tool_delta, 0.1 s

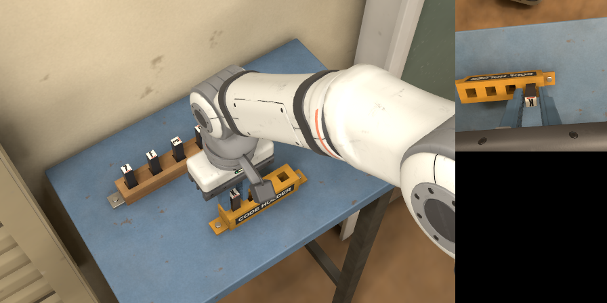R -23 791 436, 0 100 -1, -84 -1 -55, 20. Camera 854, -3 84 55, 100 4 0

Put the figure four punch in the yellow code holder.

R500500493500500500508
